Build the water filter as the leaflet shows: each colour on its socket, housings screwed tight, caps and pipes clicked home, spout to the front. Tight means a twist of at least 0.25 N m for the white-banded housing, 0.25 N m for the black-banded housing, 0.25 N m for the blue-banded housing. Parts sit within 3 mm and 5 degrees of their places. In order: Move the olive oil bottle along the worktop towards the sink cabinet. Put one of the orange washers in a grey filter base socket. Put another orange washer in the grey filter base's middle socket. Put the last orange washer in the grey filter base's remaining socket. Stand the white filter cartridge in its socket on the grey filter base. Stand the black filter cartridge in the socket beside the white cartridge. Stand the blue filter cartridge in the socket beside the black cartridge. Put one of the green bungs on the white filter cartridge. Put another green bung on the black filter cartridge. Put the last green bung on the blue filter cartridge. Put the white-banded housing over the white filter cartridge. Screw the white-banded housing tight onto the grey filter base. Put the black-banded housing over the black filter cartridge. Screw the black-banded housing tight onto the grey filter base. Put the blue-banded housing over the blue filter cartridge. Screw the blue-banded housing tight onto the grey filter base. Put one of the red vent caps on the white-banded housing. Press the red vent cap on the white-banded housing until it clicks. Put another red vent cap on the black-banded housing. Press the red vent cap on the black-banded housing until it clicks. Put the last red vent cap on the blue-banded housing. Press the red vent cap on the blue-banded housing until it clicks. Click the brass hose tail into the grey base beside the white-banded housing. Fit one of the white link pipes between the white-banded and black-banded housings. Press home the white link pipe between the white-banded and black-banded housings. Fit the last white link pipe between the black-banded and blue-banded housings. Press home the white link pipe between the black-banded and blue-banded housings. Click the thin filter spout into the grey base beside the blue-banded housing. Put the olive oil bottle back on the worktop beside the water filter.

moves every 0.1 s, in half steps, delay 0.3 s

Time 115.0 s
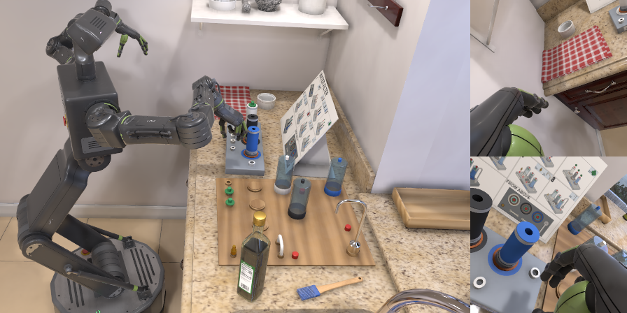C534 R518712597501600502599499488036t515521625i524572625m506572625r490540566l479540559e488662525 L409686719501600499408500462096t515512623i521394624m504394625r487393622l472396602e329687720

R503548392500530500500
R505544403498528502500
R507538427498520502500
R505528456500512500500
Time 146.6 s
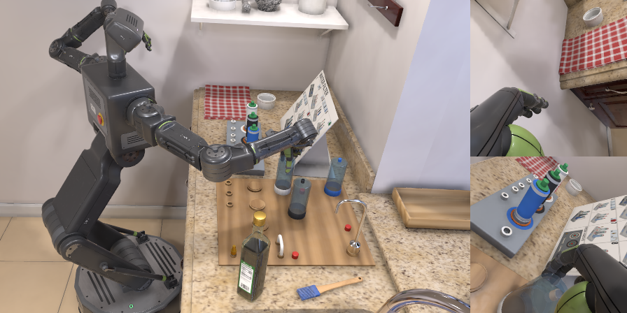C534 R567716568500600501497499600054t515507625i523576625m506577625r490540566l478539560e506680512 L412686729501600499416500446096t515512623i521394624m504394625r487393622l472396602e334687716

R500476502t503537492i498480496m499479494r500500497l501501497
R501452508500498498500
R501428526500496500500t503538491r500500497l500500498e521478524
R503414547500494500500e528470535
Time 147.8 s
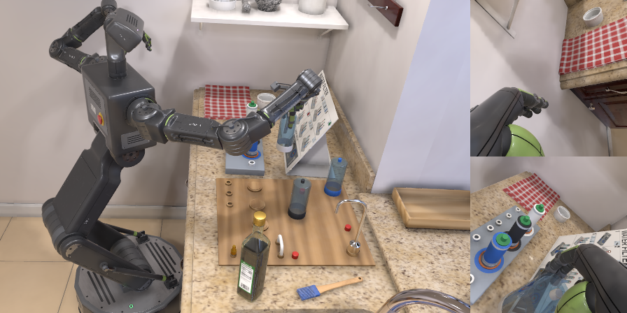C534 R567683600500600501487499599051t515510625i524575626m505575626r490542557l478541552e521668535 L412686729501600499416500446096t515512623i521394624m504394625r487393622l472396602e334687716

R468466607500494500500e512472572
R462472607502494498500e511478570
R458476606502492498500e506478573
R454478606500492500500e502478579
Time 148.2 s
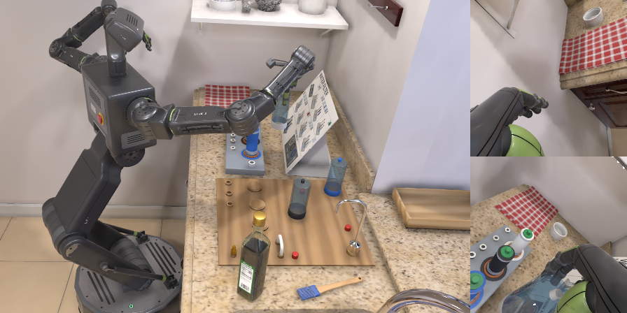C534 R561675624499600500482500598051t515510625i524575626m505575626r490542556l478542551e525661552 L412686729501600499416500446096t515512623i521394624m504394625r487393622l472396602e333687716

R449484603500492500500e498480574
R443488596502494500500e497484568
R445496585502494500500e494490558
R452502567502494500500
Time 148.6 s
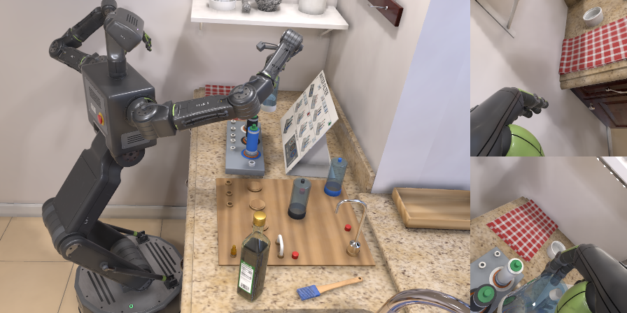C534 R553671645500600500477500597051t515510625i524575626m505575626r490542556l478542551e525657564 L412686729501600499416500446096t515512623i521394624m504394625r487393622l472396602e333687716

R465510542500496500500
R480516522
R491510507
hold
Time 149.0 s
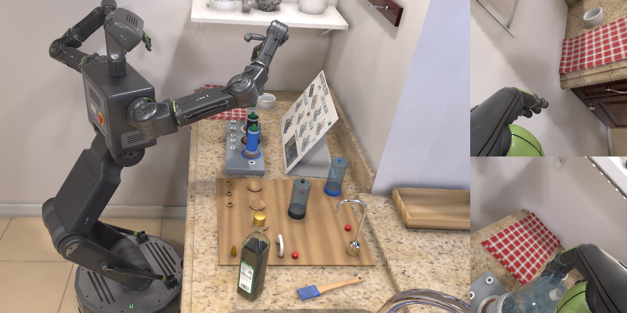C534 R541672663499600500472500596051t515510625i524575626m505575626r490542556l478542551e524655579 L412686730501600499416500446096t515512623i521394624m504394625r487393622l472396602e334687716

hold
hold
hold
hold
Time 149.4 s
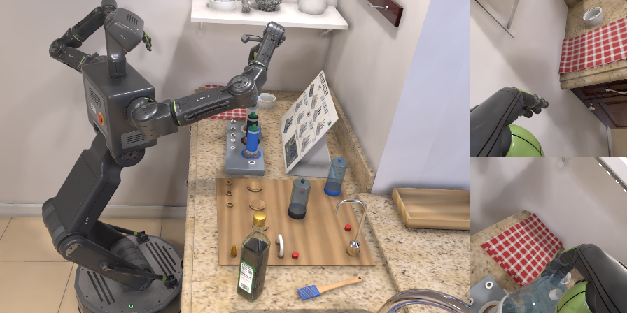C534 R540674665499600500472500596051t515510625i524575626m505575626r490542556l478542551e524656579 L412686729501600499416500446096t515512623i521394624m504394625r487393622l472396602e334687716

R499496494
R499496490
hold
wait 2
R502512500500498500500
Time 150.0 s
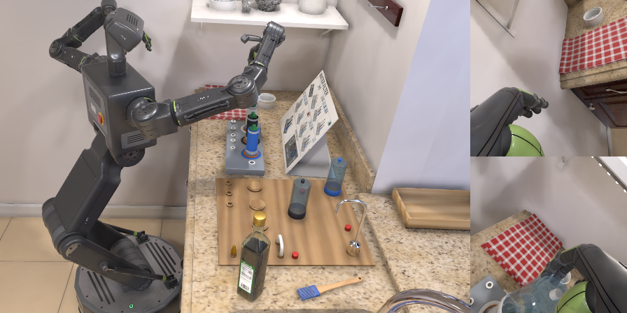C534 R540674664499600500472500596051t515510625i524575626m505575626r490542556l478542551e524656578 L412686730501600499416500446096t515512623i521394624m504394625r487393622l472396602e333687716

R504528502
R502546500
R500556496
R498564496e512530485
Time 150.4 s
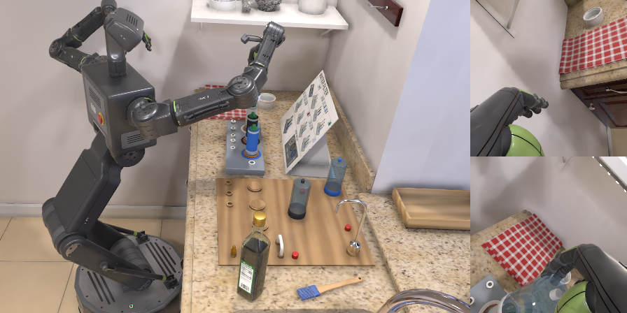C534 R540676664499600500471500596051t515510625i524575626m505575626r490542556l478542551e525657579 L412686729501600499416500446096t515512623i521394624m504394625r487393622l472396602e334687716

R498566498e509528487
R498564498500500500500e507528489
R498564498e507530491
R500554496e505526489
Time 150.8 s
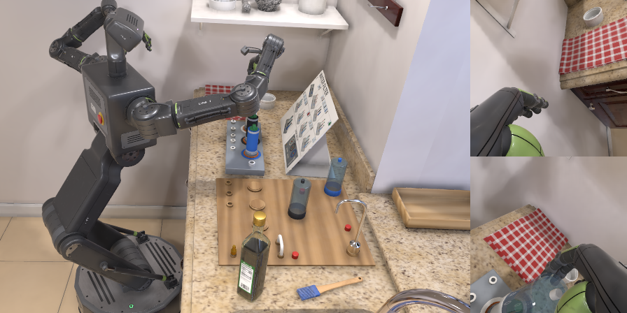C534 R541689665499600500471500596051t515510625i524575626m505575626r490542556l478542551e527664575 L412686729501600499416500446096t515512623i521394624m504394625r487393622l472396602e333687716

R500544496
R498524496
hold
hold
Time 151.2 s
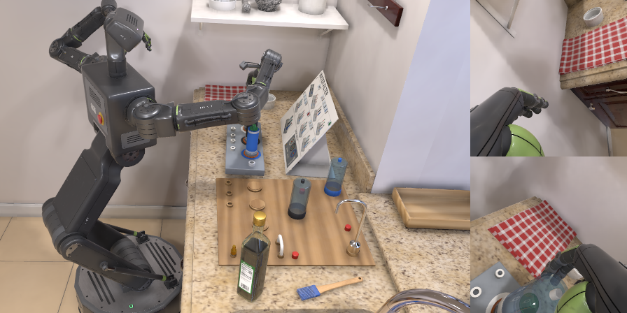C534 R541702665499600500471500596051t515510625i524575626m505575626r490542556l478542551e528670573 L412686730501600499416500446096t515512623i521394624m504394625r487393622l472396602e333687716

Rt501538491i497480495m501481494r500501500
hold
R500502496
R500506496498500502500
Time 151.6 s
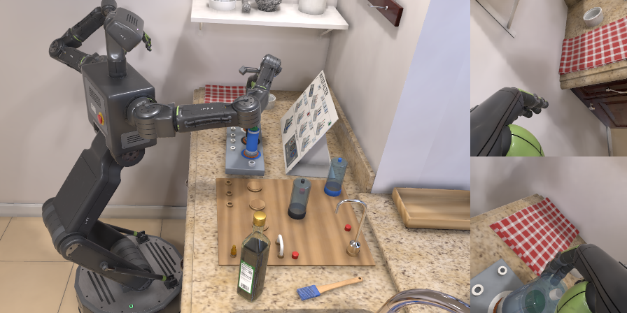C534 R541704665499600500471500596051t515510625i524575626m506576626r490543556l478542551e529670573 L412686729501600499416500446096t515512623i521394624m504394625r487393622l472396602e333687716

R498508496
R498506498
R498506498
R498506496
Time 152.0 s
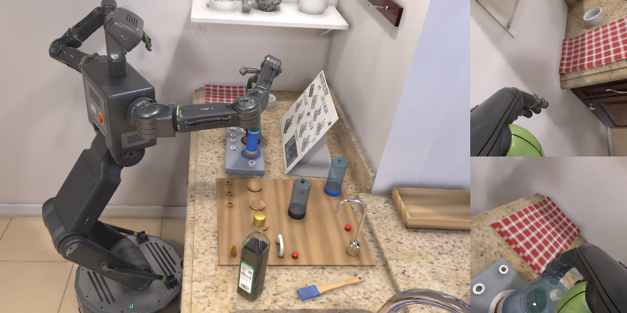C534 R541706665498600498471501596051t514509624i523575626m507576626r490543556l478542551e529671573 L412686729501600499416500446096t515512623i521394624m504394625r487393622l472396602e333687716

R500496496500500500500
R502496498500500500500t503539491i498481495m499482494
hold
hold
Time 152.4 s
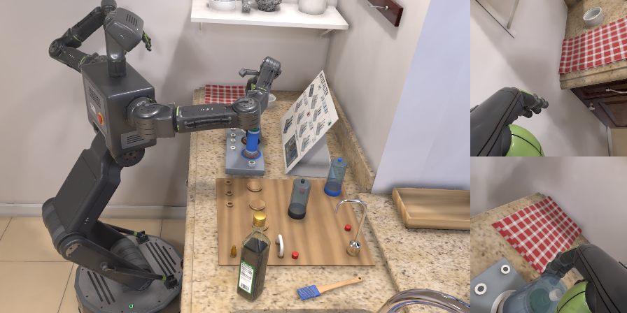C534 R540707665498600499471501596051t515509624i523574625m507575626r490543556l478542551e529672573 L412686729501600499416500446096t515512623i521394624m504394625r487393622l472396602e333687716

hold
hold
R503498494502502498500
R503498490504508496500t502535493i498484496m500484495
R503498490502530496500t502531495i498485497m500485496
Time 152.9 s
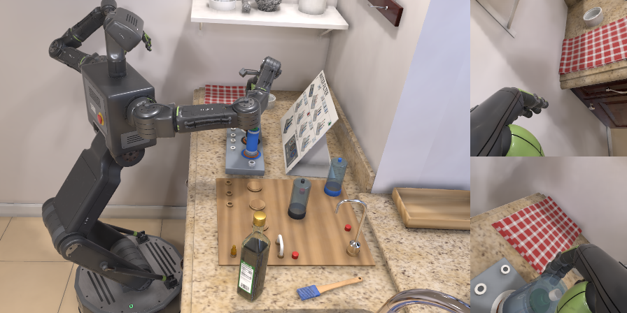C534 R540707665498600499471501596051t515509624i523574625m506575625r490543556l478542551e529672573 L412686729501600499416500446096t515512623i521394624m504394625r487393622l472396602e333687716

R503498490500554498500t502528495i498485497m500486496
R503498492500570500500t502527496i498486497
R501498492500580500500t502525496m500486496e490456477
R499498492500586500500t501524497
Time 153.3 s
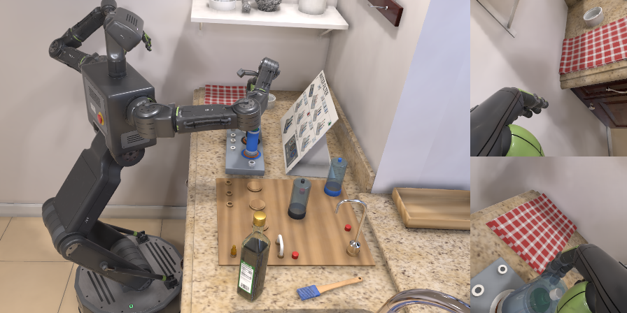C534 R541707664500600500486500599051t515510624i523576626m507576626r490543556l478542551e529670567 L412686730501600499416500446096t515512623i521394624m504394625r487393622l472396602e333687716

R499498492500588500500t501523497
R499496494500592500500t501522497i498485497
R497496494500598500500m500486496
R497496494500604500500
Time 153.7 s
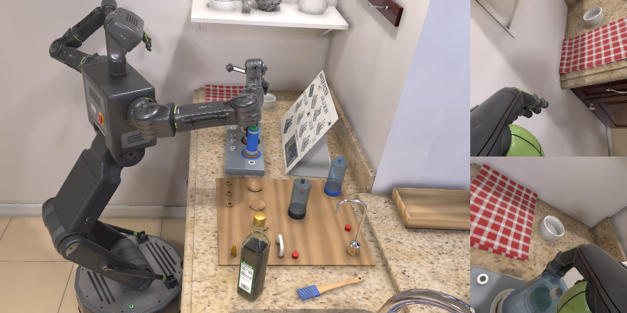C534 R541707664500600501545500589052t515510624i523577626m507577626r490543556l478542551e527661565 L412686730501600499416500446096t515512623i521394624m504394625r487393622l472396602e334687716

R496496496498608500500
R496496496498608500500t502521497i498486497
R496494496498606498500e473486600
R496494498500608498500
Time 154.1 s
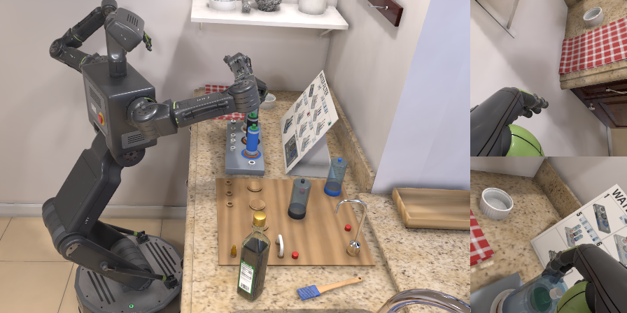C534 R541707664499600501594500535052t515510624i523576626m507577626r490543556l478542551e524655579 L412686729501600499416500446096t515512623i521394624m504394625r487393622l472396602e334687716

R494494497500608500500e463502597
R494494497500604500500e454492592
R494494499498588500500e451488579
R496492502500566500500
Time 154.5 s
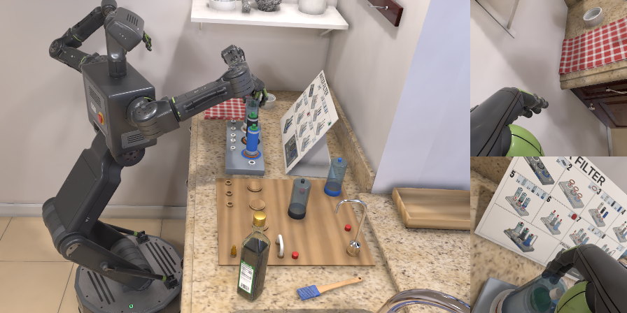C534 R541708663500600501590501457052t515510624i523576625m507577626r490543556l478542551e518654599 L412686729501600499416500446096t515512623i521394624m504394625r487393622l472396602e333687716

R496492502502534498500e480502532
R496492502500512498500
R496492502500502500500
hold
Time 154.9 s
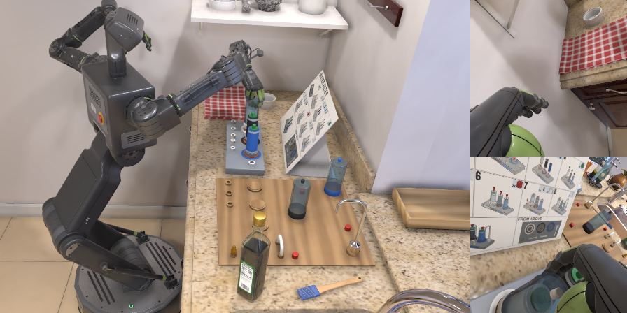C534 R541708663500600500552501415052t515510624i523576625m507577626r490543556l478542551e511653611 L412686729501600499416500446096t515512623i521394624m504394625r487393622l472396602e333687716

R498498498500500500500t503521498i499486498
hold
R498496500m499486497
hold
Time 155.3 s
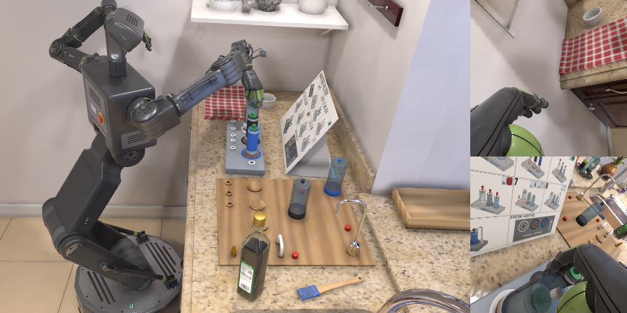C534 R541708663500600500550500414052t515510624i523576625m507577626r490543556l478542551e511653611 L412686729501600499416500446096t515512623i521394624m504394625r487393622l472396602e333687716

R500498498
hold
hold
hold
R498496500t502520498i499489498m500488497
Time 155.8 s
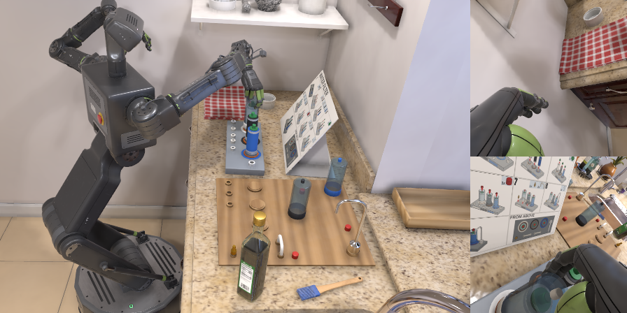C534 R541708663500600500550500414052t515509624i523576626m507576626r490543556l478542551e511654611 L412686729501600499416500446096t515512623i521394624m504394625r487393622l472396602e333687716

R496494504502502500500t501509500i499495499m500495499
Rt500499500i500501500m500501500
R498494502502498500500t500497500i500502500m500502500
R498494502500474500500t501495500i500503500m500503500
R498496500500446498500t500493500i500510500m500510499r500499502l500499501
R498496498502420500500t500498500i500510500m500510499r500500504l501498505
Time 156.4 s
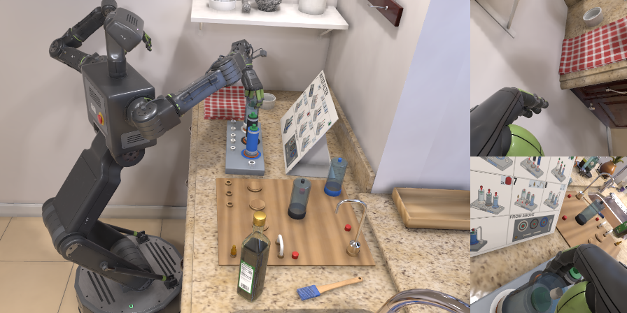C534 R541707663500600500550501413056t515508625i523579626m507580627r490543556l478542551e511654611 L412686729501600499416500446096t515512623i521394624m504394625r487393622l472396602e334687716

R498498496502402500500t500502500m500506499r500499504l500499504e527468420
R501498494500394500500t500503500i500501500m500500499r501497505l500499503
R498498496500394500500i500498500m500498500r500497504l500500502
R498500498500394502500r500499505e526504406
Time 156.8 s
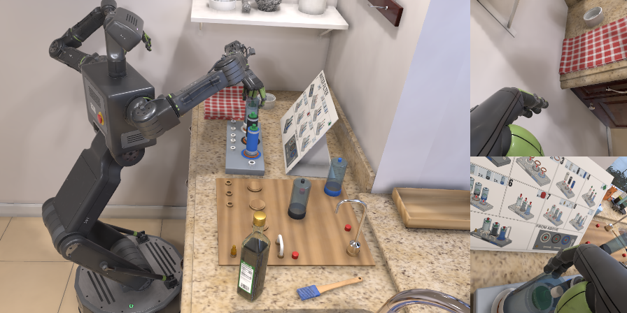C534 R541707664500600501589500454070t515504625i523589626m507590626r490542560l478540555e515648599 L412686730501600499416500446096t515512623i521394624m504394625r487393622l472396602e333687716

R498498498500394500500m500499500l501500502
R498498498502394500500
R498500496502396502500l500500502e523538422
R500500496500406500500l500500502
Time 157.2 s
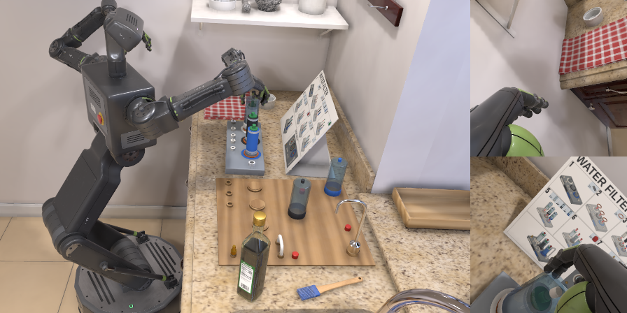C534 R541707664500600500595500533066t515506625i523587626m507588626r490540565l478540557e521648578 L412686729501600499416500446096t515512623i521394624m504394625r487393622l472396602e334687716

R500500498500414500500
R500500498500418502500
R502498498502418502500
R502500496502416500500
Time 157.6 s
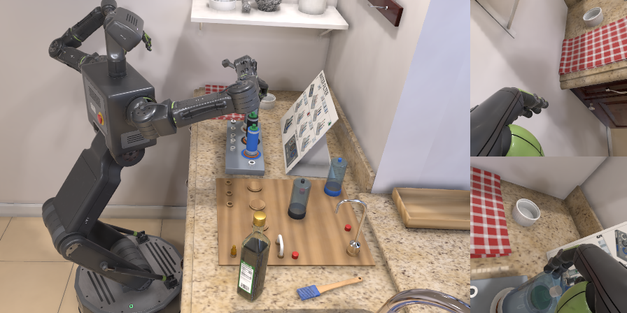C534 R541707663500600500549500587066t515506625i523587626m507587625r490540566l478540559e525657565 L412686729501600499416500446096t515512623i521394624m504394625r487393622l472396602e333687716

R500500496500414500500
R498500496500410500500
R498500498500404500500
R500498498500398498500
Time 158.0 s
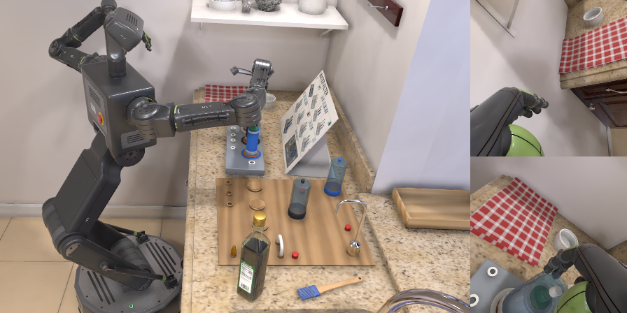C534 R541707663500600500488500599066t515506625i523587626m507587625r490540566l478540559e528668567 L412686729501600499416500446096t515512623i521394624m504394625r487393622l472396602e333687716

R498498498500402498500
R498498498500418500500
R498498496500446500500
R498498496500476498500
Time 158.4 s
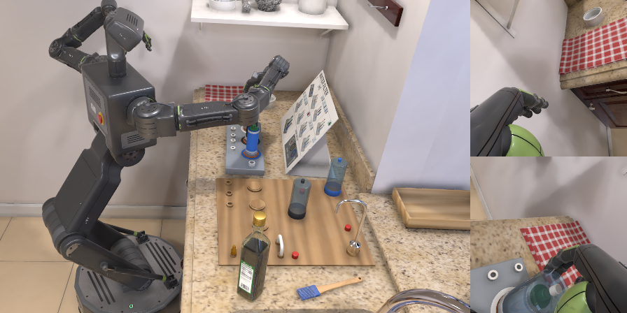C534 R541707664500600501425499566066t515506625i523587626m507587625r490540566l478540559e527673586 L412686730501600499416500446096t515512623i521394624m504394625r487393622l472396602e333687716

hold
hold
hold
R500498496498502500500t500504500i500497500m500495500e498492502
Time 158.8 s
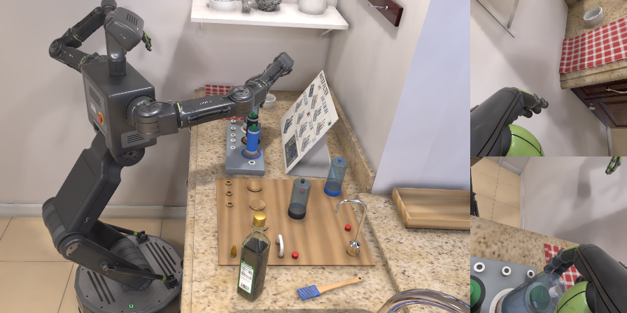C534 R541707664500600501411499545066t515506625i523587626m507587625r490540566l478540559e525673595 L412686729501600499416500446096t515512623i521394624m504394625r487393622l472396602e333687716

R502500496498504500500
R502498496500506500500t500504500m500495500
R500498496500510500500t500504500i500497500m500495500
R500498496500530500500t500504500i500496500m499500500
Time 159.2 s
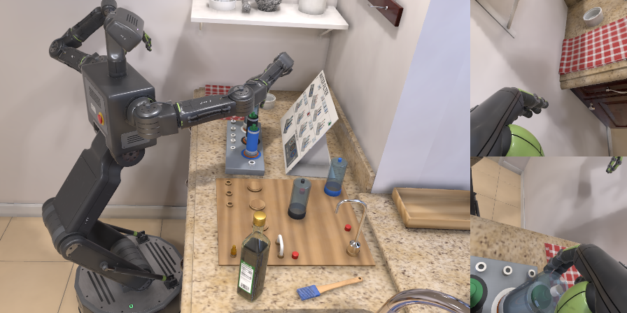C534 R541707663500600500411500546061t515509625i523585626m507584625r490540566l478540559e524672595 L412686730501600499416500446096t515512623i521394624m504394625r487393622l472396602e334687716

R500498496500554500500t500504500
R501498494500580498500t500499500i500501500m500499500e520494406
R500498496500598498500t500506499i500497499m500494499r500500499
R500498496502600498500t501514498i499493499m500491498r500500497l501500498
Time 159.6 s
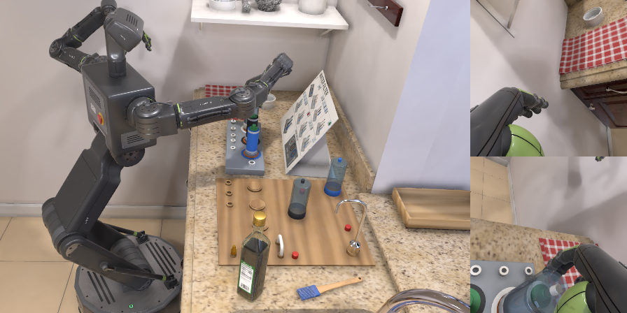C534 R541707663500600499424500565056t515512625i524582626m506583625r490540566l478540559e527673587 L412686730501600499416500446096t515512623i521394624m504394625r487393622l472396602e334687716

R500498498502596498500t501520497i499489499m500489498e496460429
R500498498502592500500t501518497m500489498r500500497l501500497
R500496498502586500500t501520497i499489499m500488498r500500497e485442468
R500496498502584498500l501500498
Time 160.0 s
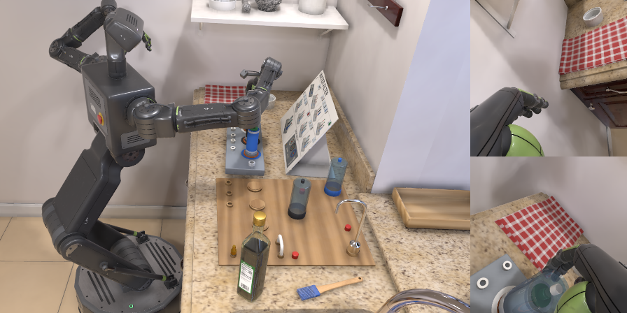C534 R541707663500600499486501599052t516514624i524582625m506581625r490540564l479540558e528668568 L412686729501600499416500446096t515512623i521394624m504394625r487393622l472396602e333687716

R500496498502584498500r500500497l500500498
R500496498502586500500
R502496498500592500500r500501497l500500498e481452546
R502496498500600500500
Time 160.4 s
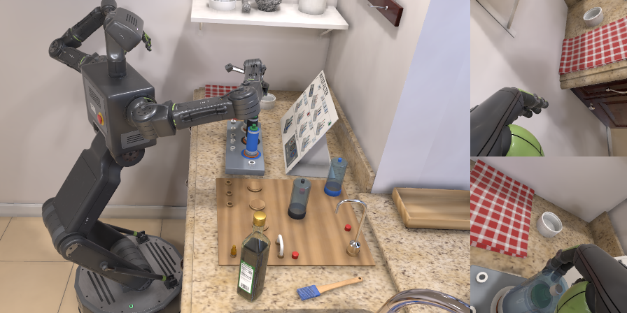C534 R541708663500600500548500588052t515514624i525581625m506581625r490540561l479540555e525656565 L412686729501600499416500446096t515512623i521394624m504394625r487393622l472396602e333687716

R502496498500606498500r500501498l500501498e475460582
R502494498500608498500
R504494496500608498500e469484597
R504494496500608498500m500490498r500501499l500501499
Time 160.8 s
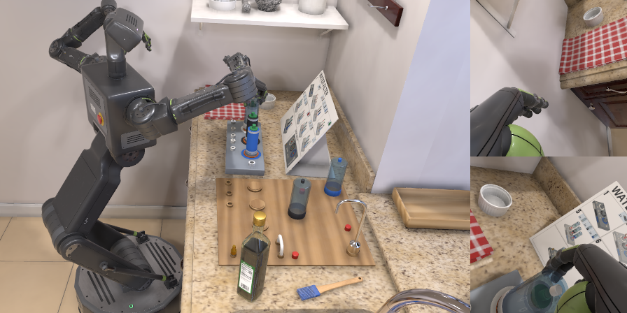C534 R541708663499600500594501533052t515514624i524580625m506580625r490541558l479540553e521647579 L412686729501600499416500446096t515512623i521394624m504394625r487393622l472396602e333687716

R502494496500608498500e468510595
R502494496500608498500e464516595
R502494496500598498500i499493499r499501499
R502494496500580500500
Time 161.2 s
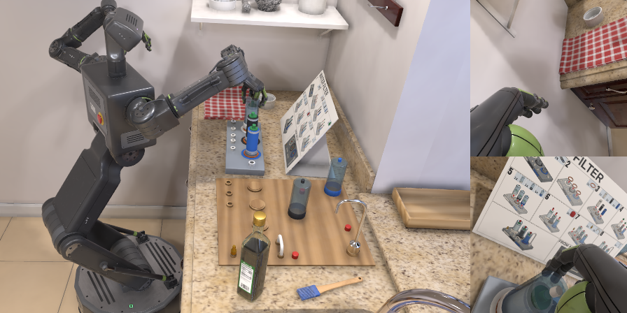C534 R541708663500600500589500455052t514513624i524579625m506579626r490542557l478541552e514646599 L412686730501600499416500446096t515512623i521394624m504394625r487393622l472396602e334687716

R503494494500552500500t505522496e481520542
R501494494500522500500
hold
hold
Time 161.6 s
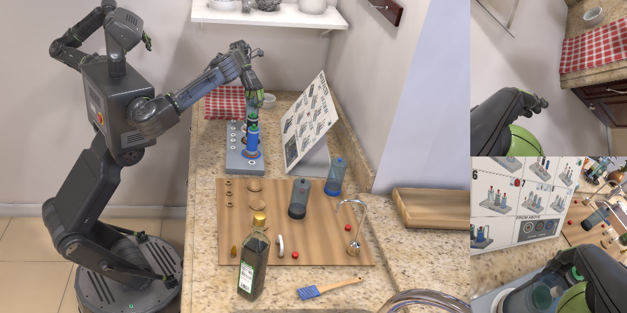C534 R541708664500600500550500413052t512513624i524579625m506580626r490542556l478542551e509651612 L412686730501600499416500446096t515512623i521394624m504394625r487393622l472396602e334687716

R498498496
Rt505522497i498492499r500501500
hold
hold
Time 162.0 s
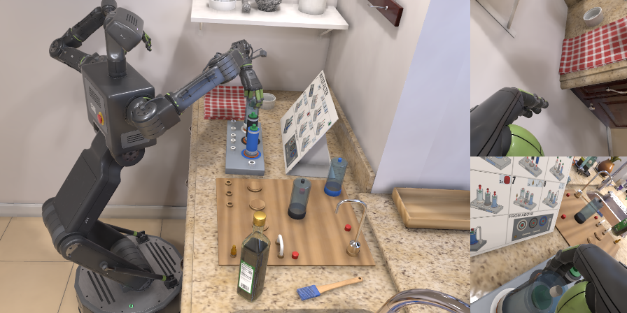C534 R541708663500600500548500412052t514513624i524580625m506580626r490542556l478542551e509651612 L412686729501600499416500446096t515512623i521394624m504394625r487393622l472396602e334687716

R500498496500500500500
hold
hold
hold
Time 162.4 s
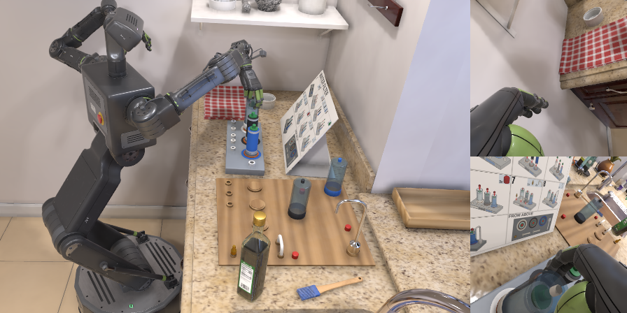C534 R541708663501600500548500412052t516513624i524580625m506580626r490543556l478542551e509651612 L412686729501600499416500446096t515512623i521394624m504394625r487393622l472396602e334687716

R502496496500502502500t502520497i499492499m500491497
R502492496t501509499i500497500m500496499
R502492496500502502500t500499500i500501500m500501500
R502494496500498502500t501498500i500503500m500503500
R500496496500476502500t501496500i500505500m500505500
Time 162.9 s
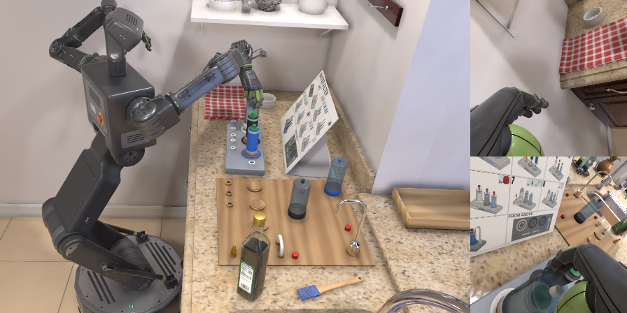C534 R541708663500600500547500412052t515513624i524580625m506580626r490543556l478542551e509651613 L412686730501600499416500446096t515512623i521394624m504394625r487393622l472396602e334687716

R500498496502446502500t501495500i500506500m500507500r500499502l500499502
R498498496502420502500m500505500r500498506l500499503
R498500496500404502500t500498500r500499504e522466426
R498500498500396502500r500497504l501499505
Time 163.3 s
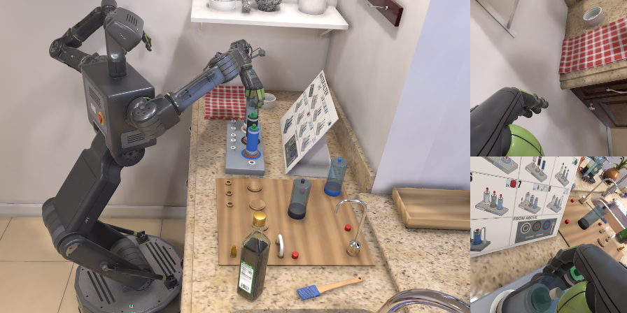C534 R541707663500600500564500423062t516508624i524585626m506585626r490543556l478541552e510649608 L412686730501600499416500446096t515512623i521394624m504394625r487393622l472396602e334687716

R496498498502394502500t500501500r500498504e528484408
R496498498502394500500l501499504
R498500498502394500500m500499500
R498500498500394502500r500501502e528528410
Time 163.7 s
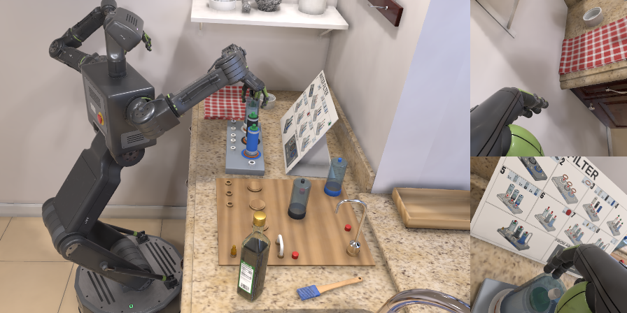C534 R541707663500600500599500489067t515506624i524587625m506588626r490539563l478540557e516643590 L412686729501600499416500446096t515512623i521394624m504394625r487393622l472396602e334687716

R500500496500398502500l500500501
R498500496502406502500
R500500496502414502500
R502500498502418500500e515544473
